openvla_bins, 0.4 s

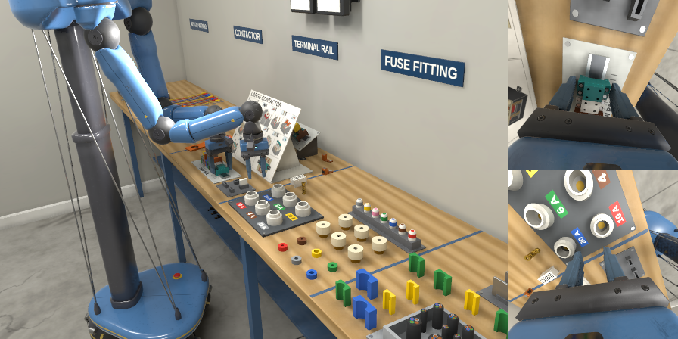R 8 14 1704, 8 92 37, -99 11 -5, 38. L -134 -5 1965, 8 92 38, -90 23 -37, 63. Base. Camera 1623, -8 -92 -38

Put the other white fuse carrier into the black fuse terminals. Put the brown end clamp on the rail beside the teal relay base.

99 117 180 124 79 107 103 125 83 114 128 126 127 76 128 128 128
